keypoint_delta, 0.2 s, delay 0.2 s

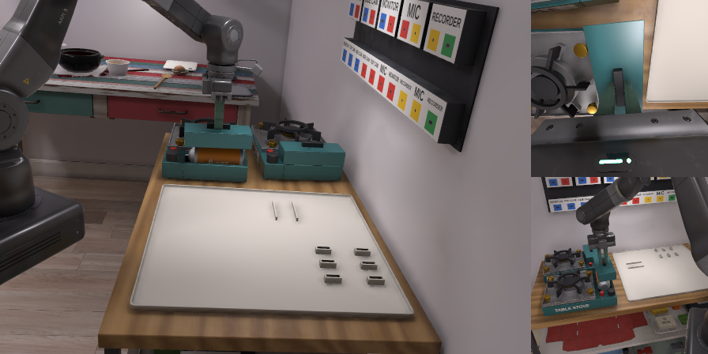R -84 380 1229, 0 100 0, 14 0 -99, 13. Base. Camera 532, 4 39 92, 100 -10 0

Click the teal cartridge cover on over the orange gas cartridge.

R498506504502500489496500515 B500500500
